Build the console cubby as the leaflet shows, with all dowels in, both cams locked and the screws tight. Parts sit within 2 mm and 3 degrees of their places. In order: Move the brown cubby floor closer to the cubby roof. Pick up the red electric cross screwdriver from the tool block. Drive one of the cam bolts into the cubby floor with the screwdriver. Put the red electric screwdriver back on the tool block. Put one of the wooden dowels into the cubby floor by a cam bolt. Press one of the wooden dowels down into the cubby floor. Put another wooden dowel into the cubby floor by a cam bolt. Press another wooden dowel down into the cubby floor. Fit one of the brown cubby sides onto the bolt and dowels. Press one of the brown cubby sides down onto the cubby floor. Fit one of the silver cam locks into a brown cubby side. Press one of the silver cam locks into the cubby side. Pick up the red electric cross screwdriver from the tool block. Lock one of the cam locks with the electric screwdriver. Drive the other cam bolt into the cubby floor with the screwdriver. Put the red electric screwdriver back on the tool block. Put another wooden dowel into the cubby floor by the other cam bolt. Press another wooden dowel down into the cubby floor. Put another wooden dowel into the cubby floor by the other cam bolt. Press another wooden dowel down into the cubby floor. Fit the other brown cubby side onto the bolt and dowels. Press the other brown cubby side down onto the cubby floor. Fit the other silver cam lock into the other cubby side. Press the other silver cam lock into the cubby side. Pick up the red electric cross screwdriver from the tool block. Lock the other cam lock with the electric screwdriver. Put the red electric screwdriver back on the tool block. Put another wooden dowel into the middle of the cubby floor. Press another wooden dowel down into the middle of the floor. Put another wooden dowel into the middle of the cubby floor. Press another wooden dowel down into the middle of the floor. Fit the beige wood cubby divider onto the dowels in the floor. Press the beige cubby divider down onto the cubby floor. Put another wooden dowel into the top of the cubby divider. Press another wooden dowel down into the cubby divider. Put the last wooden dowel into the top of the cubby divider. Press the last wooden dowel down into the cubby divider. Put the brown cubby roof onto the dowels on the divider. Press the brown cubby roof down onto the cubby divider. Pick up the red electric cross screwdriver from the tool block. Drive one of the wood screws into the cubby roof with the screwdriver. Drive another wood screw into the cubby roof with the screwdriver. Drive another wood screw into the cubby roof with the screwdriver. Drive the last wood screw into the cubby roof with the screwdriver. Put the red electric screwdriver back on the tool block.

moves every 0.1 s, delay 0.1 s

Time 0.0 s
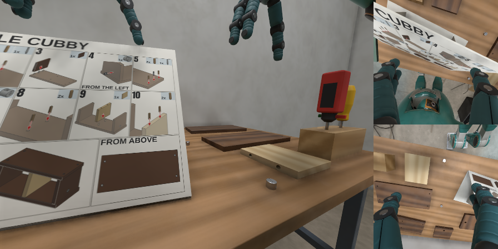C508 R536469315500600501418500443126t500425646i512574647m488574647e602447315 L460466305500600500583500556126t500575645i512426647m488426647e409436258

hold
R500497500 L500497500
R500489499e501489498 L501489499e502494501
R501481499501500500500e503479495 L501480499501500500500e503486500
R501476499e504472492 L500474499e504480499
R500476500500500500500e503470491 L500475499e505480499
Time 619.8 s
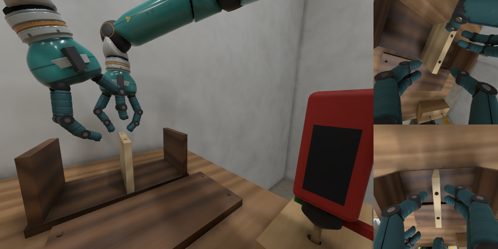C508 R452512338497600499585503553030t500476645i512523646m488524646e523434323 L458509315525588540548453574054t500536645i512465647m488465647e391451238

Re489482484
Re488483483
Re488485483
R500499501e487486483
Re489490486
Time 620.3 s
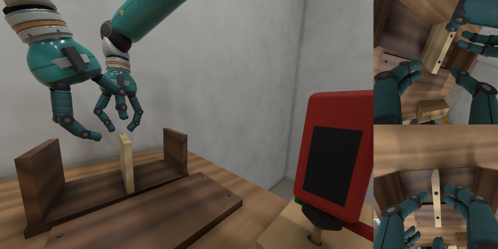C508 R452512338497600499585503553030t500476645i512523646m488524646e517424314 L458509315525588540548453574054t500536645i512465647m488465647e391451238

hold
hold
hold
hold
hold
R501498501500501500500 L498495496
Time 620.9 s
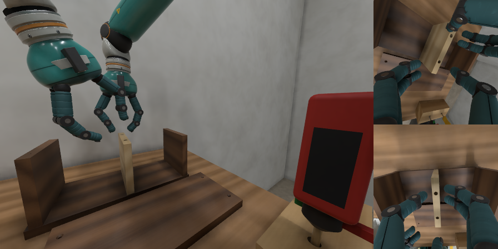C508 R452513338497600499585503553030t500476645i512523646m488524646e514422311 L458509315525588540548453574054t500536645i512465647m488465647e391451238

R502496504500502500500e504501503 L495489491
R504493507500503500500e510503508 L490478482
R507491510500505499500e512504510 L486469475
R510486514500507499500e515503510 L483461469
R513484517500508499500e517505512 L482459465
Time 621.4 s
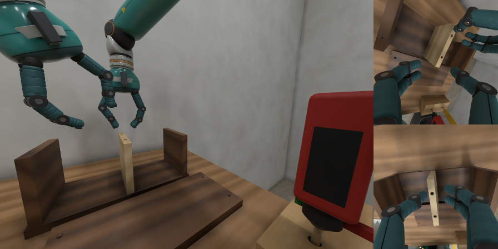C508 R454510341497600499587503549030t500476645i512523646m488524646e518423313 L454500308525588540548453574054t500536645i512465647m488465647e387446230

R516483520500509499500e521506513 L481458464
R520482521500510499500e522506513 L481457465
R525486519500511499500e526505512 L481457464e493485459
R528491516501511499500e528505512 L481456464e496486460
R528499510501510499500e529506511 L482456464e498489462
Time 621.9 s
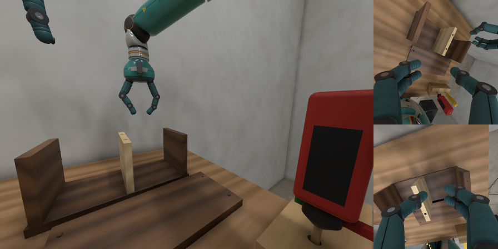C508 R464500352499600499595502532030t500476645i512523646m488524646e530425320 L443476288525588541548453574054t500536645i512465647m488465647e381437208

R527507504500509499500e526505508 L481457465e499492465
R522509499500507499500e520502505 L482460468
R515508497500505499500e516503504 L484465472
R509507497500504499500e511505504 L489476479
R506506498e507505503 L493486488
